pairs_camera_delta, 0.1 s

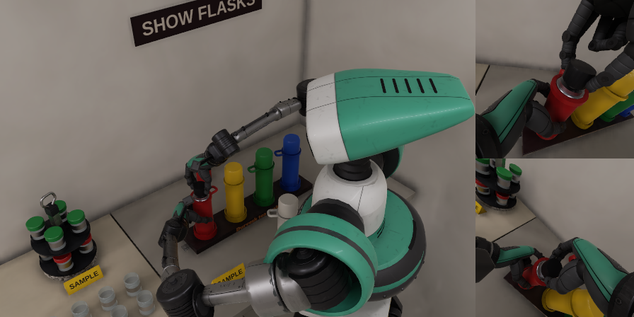R -115 87 1401, 3 81 59, -76 -36 54, 35, tips 15 20 124, 24 69 125, 7 70 125, -10 42 56, -22 42 51. L -111 174 1464, 67 14 73, 61 46 -65, 52, tips 15 -13 124, 24 -80 126, 6 -81 126, -10 -43 56, -22 -42 51. Base. Camera 1116, -3 -80 -60

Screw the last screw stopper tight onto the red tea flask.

R: position x=+1 y=+0 z=+1 rotation rx=+1.5 ry=+21.0 rz=+15.2 grip=-15 thumb thumb_x=+4 thumb_y=+23 thumb_z=-5 index index_x=-2 index_y=-12 index_z=-3 middle middle_x=+0 middle_y=-11 middle_z=-4 ring ring_x=+0 ring_y=+0 ring_z=+0 little little_x=+0 little_y=+0 little_z=+0 | L: position x=+0 y=+0 z=+1 rotation rx=+0.0 ry=+0.0 rz=-0.1 grip=-15 thumb thumb_x=+3 thumb_y=-35 thumb_z=-9 index index_x=-2 index_y=+18 index_z=-3 middle middle_x=+0 middle_y=+17 middle_z=-4 ring ring_x=+0 ring_y=+0 ring_z=+0 little little_x=+1 little_y=+1 little_z=+1 | base forward=+0 left=+0 turn_left=+0.0
